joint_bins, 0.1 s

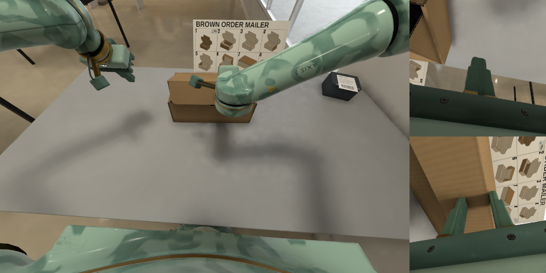R joints 127 13 -123 117 -164 85 4, 571 -35 186, 84 5 -54, 54 2 84, 36. L joints 123 57 -105 113 101 -83 80, 571 270 210, 50 -2 -87, 3 100 -1, 0. Torso joints 253. Base. Head 3 56. Camera 173 4 475, 56 3 -83, 5 -100 0

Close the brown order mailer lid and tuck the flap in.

128 128 128 128 128 128 128 82 128 128 128 128 128 128 128 6 128 128 128 128 128 128
